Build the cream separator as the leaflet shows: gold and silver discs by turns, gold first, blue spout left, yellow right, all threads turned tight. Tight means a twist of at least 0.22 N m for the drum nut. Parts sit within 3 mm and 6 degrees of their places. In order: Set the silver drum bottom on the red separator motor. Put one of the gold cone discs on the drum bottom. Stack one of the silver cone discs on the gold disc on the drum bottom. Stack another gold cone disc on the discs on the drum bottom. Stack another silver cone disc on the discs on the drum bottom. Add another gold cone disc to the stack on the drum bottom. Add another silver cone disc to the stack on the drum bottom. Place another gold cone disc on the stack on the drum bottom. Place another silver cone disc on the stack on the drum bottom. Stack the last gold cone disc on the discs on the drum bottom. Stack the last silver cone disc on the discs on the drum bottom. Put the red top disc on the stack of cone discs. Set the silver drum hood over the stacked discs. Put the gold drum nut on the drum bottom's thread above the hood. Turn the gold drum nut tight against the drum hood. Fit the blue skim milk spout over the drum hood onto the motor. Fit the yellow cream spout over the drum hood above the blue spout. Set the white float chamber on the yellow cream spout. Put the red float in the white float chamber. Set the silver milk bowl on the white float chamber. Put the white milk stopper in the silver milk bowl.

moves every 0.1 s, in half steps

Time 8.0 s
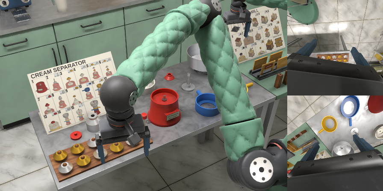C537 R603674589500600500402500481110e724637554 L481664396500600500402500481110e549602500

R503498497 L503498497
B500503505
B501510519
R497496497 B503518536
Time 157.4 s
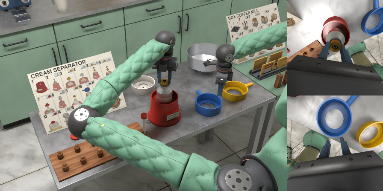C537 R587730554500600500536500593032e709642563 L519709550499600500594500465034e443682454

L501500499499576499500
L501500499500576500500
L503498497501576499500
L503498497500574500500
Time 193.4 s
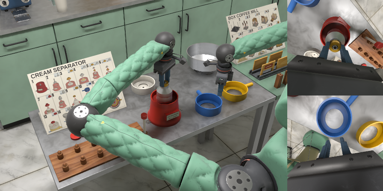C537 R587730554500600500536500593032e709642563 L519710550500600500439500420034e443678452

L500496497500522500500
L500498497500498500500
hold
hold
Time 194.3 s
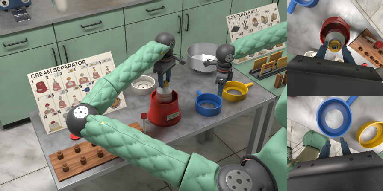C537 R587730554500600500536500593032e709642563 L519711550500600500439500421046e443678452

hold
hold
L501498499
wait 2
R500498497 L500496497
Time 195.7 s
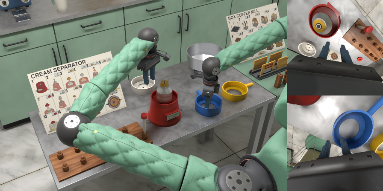C537 R570742546500600500536500593032e688642568 L498703544501600500438500421035e438677440

R491506492 L397532466
L401536467
L405540469
L405542469e482528444
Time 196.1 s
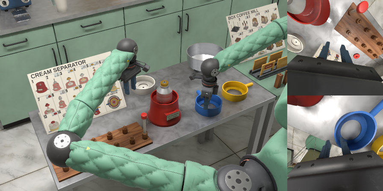C537 R570742546500600500536500593032e686642569 L477712537501600500438500421035e432684425

R501498499 L403544469
L403544469
L404546468
L405546469
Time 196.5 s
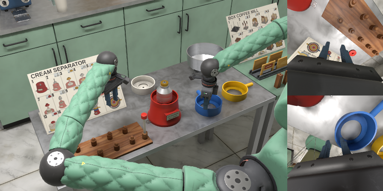C537 R569742545500600500536500593032e686642569 L455722531501600500438500421035e428689411

L405544469e493522456
L405546469501500501500e494520457
L404548468e495524461
L404550468e496524466
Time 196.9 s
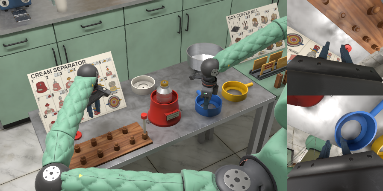C537 R569742545500600500536500593032e686642569 L435733524501600500438501421035e427694400

L407552471
L410552471
L424552474
L436548479
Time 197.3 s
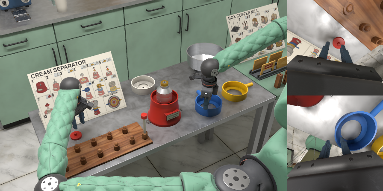C537 R569742545500600500536500593032e686642569 L416745519501600500438501421035e426698393

L458536486
L479524492
L495508497
L501500499
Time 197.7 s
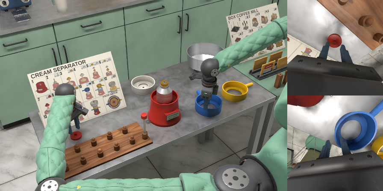C537 R569742546500600500536500593032e686642569 L412750517500600500438501421035e426700391

hold
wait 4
L506496500
hold
hold
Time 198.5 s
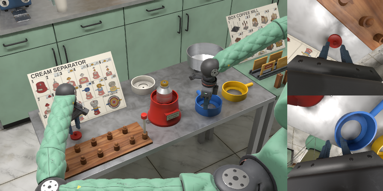C537 R569742545500600500536500593032e686642569 L412750518500600500438500421035e426700391

hold
R506508500
R506520500503500500500
R506534500 L503496500
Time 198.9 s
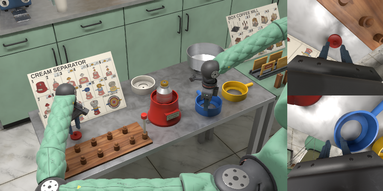C537 R570745546500600501536499593032e685643569 L412750517500600500438500421035e426700391

R503544500500500500500
R503538500
R503524500
R503508497
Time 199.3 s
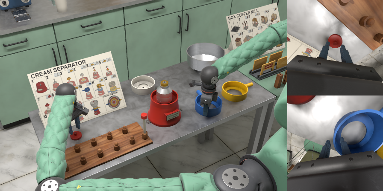C537 R570753546500600500536500593032e683647572 L412750518500600500438500421035e426700391

hold
R501498499
R501498501500500500468
hold
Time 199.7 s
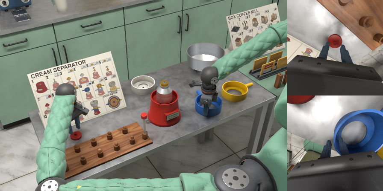C537 R570753546500600500536499593015e683647572 L412750518500600501438501421035e426700391

hold
hold
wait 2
R503486497e492496497
R501472499e497488494 Le499498514
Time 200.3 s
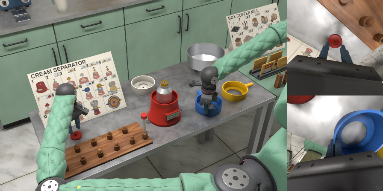C537 R570752546500600500536500593003e683647571 L412750518500600500438500421035e426700391

R501448499e503482492
R501428499e509478489
R501410499500494500500e512472484
R500394500500486500500e514470482
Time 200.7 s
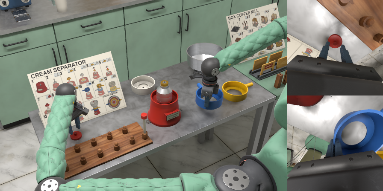C537 R570738546500600500534500594003e687641568 L412750518500600500438500421035e426700391

R493390501500470500500e506474486
R484392501500452500500e496482490
R473396503500434500500e482492498
R462396502500422500500e467496502
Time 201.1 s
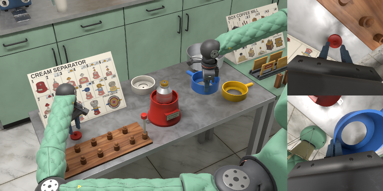C537 R566716546500600500502500600003e689635565 L412750517500600500438500421035e426700391

R446404503500416500500e449500508
R433418503501416501500e431504510
R419434505501414501500e413510513
R412452506500416500500e401520516
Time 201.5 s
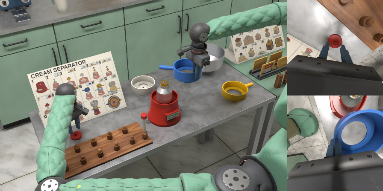C537 R552698547500600500443500582003e677635566 L412750518500600500438500421035e426700391

R416480505500416500500e404532519
R429506504501418501500e417542521
R454532503501426501500e439552525
R472548501501432501500e453556526
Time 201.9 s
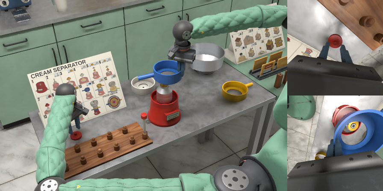C537 R536699548500600500407500537003e662642569 L412750518500600500438501421035e426700391

R490546501501450501500e473548521
R497530500501470501500e482532513
R501512499499488501500e488520508
R502502496499496501500
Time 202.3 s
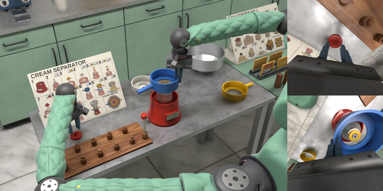C537 R535707548500600500401500512003e659648572 L412750518500600500438500421035e426699391

hold
hold
R503506503
R503516503503500500500
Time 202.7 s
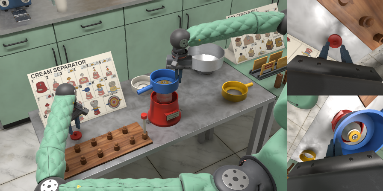C537 R534707548499600500401499512003e659648572 L412750518500600501438501421035e426699391

R504534502
R504546499
R503552497
R501548499e484528509
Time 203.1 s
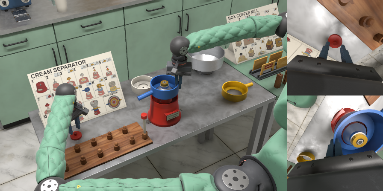C537 R535717549500600501401500512003e659652574 L412750518500600500438500421035e426699391

R501534499e487520506
R503518500
R503504500
hold
